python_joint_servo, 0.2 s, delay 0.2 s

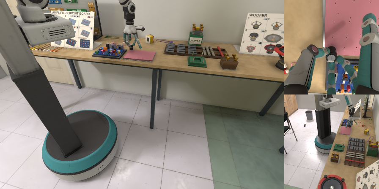R joints -1 47 99 0 34 -164, 605 7 844, 0 0 -100, -96 27 0, 25, tips 0 -21 147, 102 -33 139, 12 16 147, -12 17 147, -103 -33 137. Torso joints 734. Base. Camera -81 -889 1239, 52 58 -63, 74 -67 -1
arm.servo_j([-0.013, 0.828, 1.725, -0.001, 0.588, -2.859])
arm.gripper.move(0.025)
arm.move_thumb(0.000, -0.021, 0.147)
arm.move_index(0.102, -0.033, 0.139)
arm.move_middle(0.012, 0.016, 0.147)
arm.move_ring(-0.012, 0.017, 0.147)
arm.move_little(-0.103, -0.033, 0.137)
torso.move(0.734)
base.move(0.000, 0.000, 0.000)

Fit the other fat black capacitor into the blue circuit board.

arm.servo_j([-0.017, 0.725, 1.757, -0.001, 0.660, -2.855])
arm.gripper.move(0.010)
arm.move_thumb(0.000, -0.016, 0.144)
arm.move_index(0.104, -0.034, 0.136)
arm.move_middle(0.009, 0.013, 0.145)
arm.move_ring(-0.010, 0.013, 0.145)
arm.move_little(-0.100, -0.032, 0.139)
